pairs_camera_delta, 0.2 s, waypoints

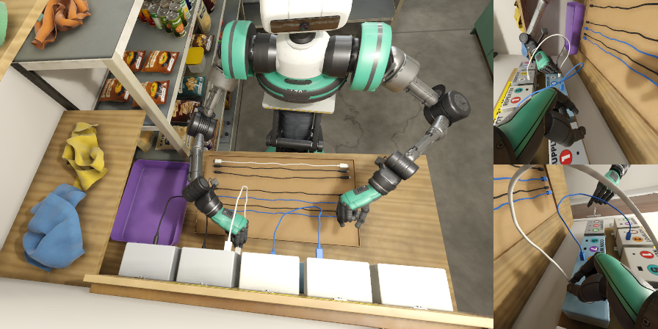R -27 248 805, 8 93 36, 97 1 -23, 0, tips 19 39 125, 17 54 126, 6 45 63, -10 43 56, -22 41 51. L 310 177 779, 3 94 34, 99 3 -16, 16, tips 15 -25 124, 15 -68 125, 7 -43 74, -10 -40 66, -21 -39 60. Base. Camera 1034, -14 -41 -90

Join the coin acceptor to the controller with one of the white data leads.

R: position x=-4 y=+13 z=-4 rotation rx=-0.5 ry=+0.1 rz=+0.5 thumb thumb_x=-2 thumb_y=+20 thumb_z=-8 index index_x=+3 index_y=-22 index_z=-9 middle middle_x=+0 middle_y=+0 middle_z=+0 ring ring_x=+0 ring_y=+0 ring_z=+0 little little_x=+0 little_y=+0 little_z=+0 | L: position x=+0 y=+3 z=+0 rotation rx=+0.2 ry=+0.0 rz=+0.0 thumb thumb_x=+0 thumb_y=+0 thumb_z=+0 index index_x=+0 index_y=+0 index_z=+0 middle middle_x=-1 middle_y=+0 middle_z=+0 ring ring_x=+0 ring_y=+0 ring_z=+0 little little_x=+0 little_y=+0 little_z=-1 | base forward=+0 left=+0 turn_left=+0.0
